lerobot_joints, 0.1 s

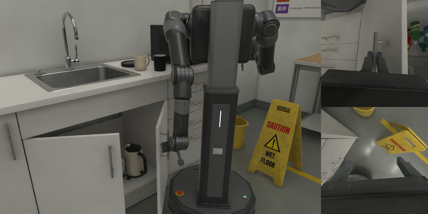R joints 35 18 87 14 -114 8, 590 -312 866, 13 -9 -99, -5 -100 8, 110. L joints -58 -3 44 4 65 7, -135 251 590, 74 31 -59, -38 92 0, 12. Torso joints 697. Camera -1280 169 1246, 93 10 -35, 10 -100 -1
{"right_j1.pos": 34.8, "right_j2.pos": 18.1, "right_j3.pos": 87.4, "right_j4.pos": 13.6, "right_j5.pos": -114.4, "right_j6.pos": 8.1, "right_grip.pos": 100, "left_j1.pos": -58.0, "left_j2.pos": -2.6, "left_j3.pos": 43.7, "left_j4.pos": 4.1, "left_j5.pos": 65.0, "left_j6.pos": 7.1, "left_grip.pos": 11, "t1.pos": 696.7}

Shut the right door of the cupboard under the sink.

{"right_j1.pos": 34.8, "right_j2.pos": 18.1, "right_j3.pos": 87.5, "right_j4.pos": 13.6, "right_j5.pos": -114.4, "right_j6.pos": 8.1, "right_grip.pos": 100, "left_j1.pos": -57.8, "left_j2.pos": 0.3, "left_j3.pos": 44.9, "left_j4.pos": 6.1, "left_j5.pos": 63.4, "left_j6.pos": 9.4, "left_grip.pos": 0, "t1.pos": 696.7}
